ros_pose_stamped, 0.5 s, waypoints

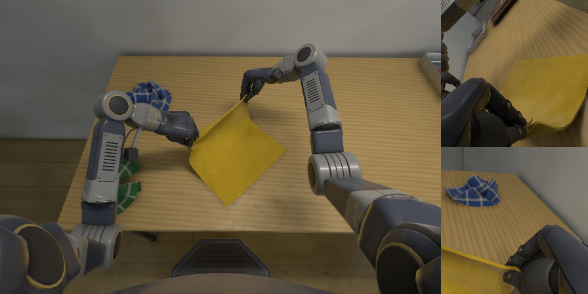R 613 -86 917, -19 31 -93, 72 69 8, 0, tips 16 43 125, 21 54 127, 3 47 126, -12 47 122, -27 49 110. L 436 96 918, 15 -13 -98, -6 99 -14, 0, tips 15 -40 125, 22 -50 126, 5 -49 126, -13 -47 122, -28 -49 109. Base. Head 0 60. Camera 101 0 1480, 49 0 -87, 0 -100 0
right_pose: {position: {x: 0.6134, y: -0.0857, z: 0.9175}, orientation: {x: -0.382, y: -0.906, z: -0.106, w: 0.148}}
right_gripper: {position: 0.0000}
right_thumb: {thumb_x: 0.0165, thumb_y: 0.0432, thumb_z: 0.1246}
right_index: {index_x: 0.0214, index_y: 0.0535, index_z: 0.1265}
right_middle: {middle_x: 0.0028, middle_y: 0.0473, middle_z: 0.1256}
right_ring: {ring_x: -0.0123, ring_y: 0.0472, ring_z: 0.1219}
right_little: {little_x: -0.0272, little_y: 0.0489, little_z: 0.1096}
left_pose: {position: {x: 0.4364, y: 0.0965, z: 0.9179}, orientation: {x: -0.037, y: 0.994, z: -0.069, w: 0.072}}
left_gripper: {position: 0.0000}
left_thumb: {thumb_x: 0.0153, thumb_y: -0.0399, thumb_z: 0.1247}
left_index: {index_x: 0.0224, index_y: -0.0500, index_z: 0.1256}
left_middle: {middle_x: 0.0048, middle_y: -0.0494, middle_z: 0.1265}
left_ring: {ring_x: -0.0127, ring_y: -0.0472, ring_z: 0.1216}
left_little: {little_x: -0.0276, little_y: -0.0492, little_z: 0.1093}
base: {forward: 0.0000, left: 0.0000, turn_left: 0.000}
head: {pan: 0.000, tilt: 1.050}

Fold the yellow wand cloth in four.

right_pose: {position: {x: 0.6127, y: -0.0872, z: 0.9169}, orientation: {x: -0.381, y: -0.907, z: -0.107, w: 0.146}}
right_gripper: {position: 0.0005}
right_thumb: {thumb_x: 0.0201, thumb_y: 0.0816, thumb_z: 0.1018}
right_index: {index_x: 0.0189, index_y: 0.0291, index_z: 0.1148}
right_middle: {middle_x: 0.0054, middle_y: 0.0361, middle_z: 0.1187}
right_little: {little_x: -0.0271, little_y: 0.0489, little_z: 0.1096}
left_pose: {position: {x: 0.4357, y: 0.0950, z: 0.9178}, orientation: {x: -0.037, y: 0.994, z: -0.069, w: 0.072}}
left_thumb: {thumb_x: 0.0207, thumb_y: -0.0794, thumb_z: 0.1024}
left_index: {index_x: 0.0177, index_y: -0.0261, index_z: 0.1136}
left_middle: {middle_x: 0.0048, middle_y: -0.0366, middle_z: 0.1194}
left_ring: {ring_x: -0.0127, ring_y: -0.0478, ring_z: 0.1212}
left_little: {little_x: -0.0278, little_y: -0.0494, little_z: 0.1093}
base: {forward: 0.0000, left: -0.0001, turn_left: 0.000}
head: {pan: -0.001, tilt: 1.051}
